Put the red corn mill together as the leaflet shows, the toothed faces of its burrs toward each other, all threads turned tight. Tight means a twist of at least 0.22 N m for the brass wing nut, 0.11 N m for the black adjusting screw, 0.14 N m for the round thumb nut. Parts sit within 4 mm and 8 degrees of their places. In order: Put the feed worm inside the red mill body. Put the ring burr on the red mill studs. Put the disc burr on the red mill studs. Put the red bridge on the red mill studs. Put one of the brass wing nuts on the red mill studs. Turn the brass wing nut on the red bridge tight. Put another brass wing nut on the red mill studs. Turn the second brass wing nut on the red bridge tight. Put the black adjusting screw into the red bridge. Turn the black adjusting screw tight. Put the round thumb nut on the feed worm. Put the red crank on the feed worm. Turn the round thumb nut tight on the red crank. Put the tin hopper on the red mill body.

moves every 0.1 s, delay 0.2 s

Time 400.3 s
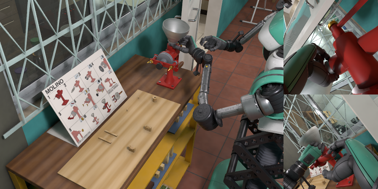C538 R590703617435500424429465561046t515516624i524577625m506578625r490540566l479539560e696657636 L541691604405479525474504404019t517478624i515431625m506455563r490457556l478459551e568721488

L501501500500500498500
L501501500500500497500
L501501500500500496500
L500500500501500496500
L500500500501500496500
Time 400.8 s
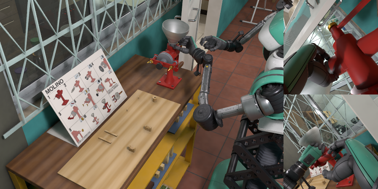C538 R590703617435500424429465561046t515516624i524577625m506578625r490540566l479539560e696657636 L541692604405483525474506404019t516478624i516431625m506455563r490457556l478459551e569721488

L500501500501500497500
L500500500501500498500
L500500500
hold
hold
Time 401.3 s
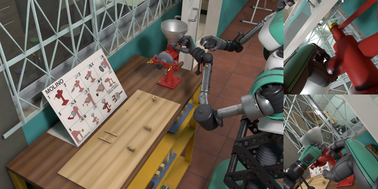C538 R590703617435500424429465561046t515516624i524577625m506578625r490540566l479539560e696657636 L541693604404487524475508404019t513478624i516431625m506455563r490457556l478459551e569722489

L500500500t503478494i503522493
Lt501500500i500501500
Lt500501500i500499500
Lt501501500i499498500
Lt501501500i500498500
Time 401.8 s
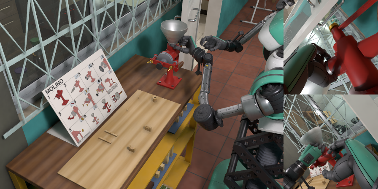C538 R590703617435500424429465561046t515516624i524577625m506578625r490540566l479539560e696657636 L541693604404487524474508404021t512479624i517430626m506455563r490457556l478459551e569722489

Lt501502500i500498500
Lt502509500i499491500m500501504r500502503l500501501
Lt503515500i499483500m500500506r500501503l501502505
Lt503520499i498476498m500500506r500502507l500501504
Lt503516499i499483499m500500506
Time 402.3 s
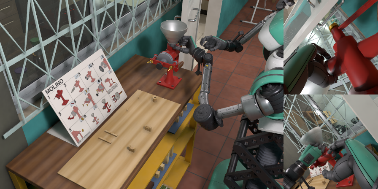C538 R590703617435500424429465561046t515516624i524577625m506578625r490540566l479539560e696657636 L541693604404487524475508404035t514488624i516421626m506456566r490458558l478460553e569722489

Lt500505500i499496500m500501505l500500502
Lt499497501i500504501m500501504r500500504
Lt499494501r500500504l501500502
Li500503500r500500504
Lr500501504l501500502
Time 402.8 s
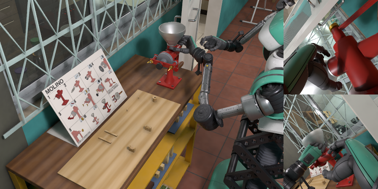C538 R590703617435500424429465561046t515516624i524577625m506578625r490540566l479539560e696657636 L541693604404487524474508404051t515499624i515409625m506457573r490459565l478460557e569722489

hold
hold
Ll500501501
L504500499t500506500i500494500r501500500
L512500497t500510500i500490500
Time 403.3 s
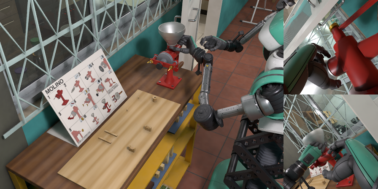C538 R590703617435500424429465561046t515516624i524577625m506578625r490540566l479539560e696657636 L541693604404487524474508404047t515496624i515411625m506457574r490460569l479461559e569722489

L520500495
L524500494r500499498
L528501493t500501500e504505501
L535503492r499500498e506506502
L539504492
